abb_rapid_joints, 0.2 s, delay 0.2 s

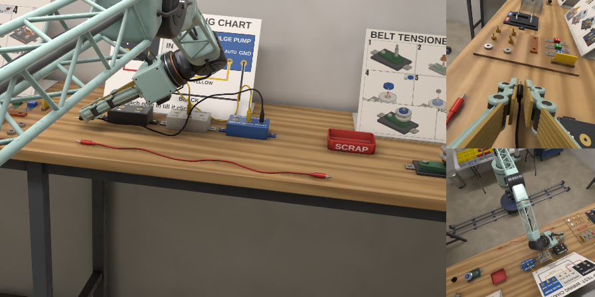R joints 5 80 38 59 80 59, 1102 186 49, -2 85 -53, 100 5 5, 11. Torso joints 170. Camera -377 -323 586, 92 10 -37, 14 -99 7
MoveAbsJ [5.3,80.2,38.2,58.7,80.3,59.2], vmax, fine, tool0;
g_MoveTo 10.6;
Set_torso [169.8];

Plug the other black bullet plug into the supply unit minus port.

MoveAbsJ [3.6,76.6,33.5,46.7,82.0,54.7], vmax, fine, tool0;
g_MoveTo 0.0;
